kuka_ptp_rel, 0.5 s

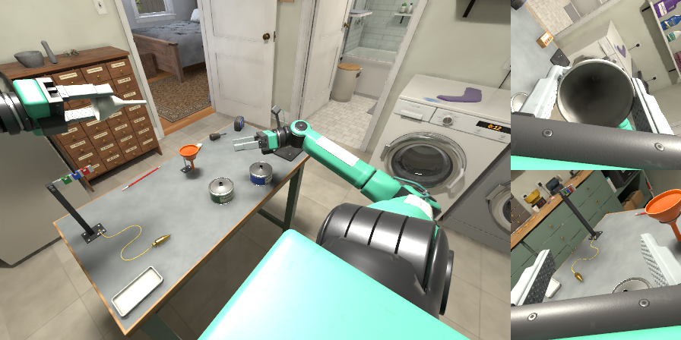R joints -20 57 29 102 138 -56 130, 516 -485 199, 65 76 -7, 67 -62 -41, 88. L joints 72 3 -47 79 99 -54 14, 628 -209 407, -3 -98 -18, -68 -11 73, 66. Torso joints 598. Camera 107 -69 597, 47 -59 -66, -78 -63 0

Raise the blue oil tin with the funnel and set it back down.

R: PTP_REL {A1 -9.35, A2 -2.08, A3 9.73, A4 -7.87, A5 -8.38, A6 -10.49, A7 -15.35}
R: GRIP(105.8)
L: PTP_REL {A1 11.70, A2 0.37, A3 -5.85, A4 1.20, A5 -2.25, A6 -12.97, A7 8.17}
L: GRIP(63.8)
SET_torso({t1 -0.9})
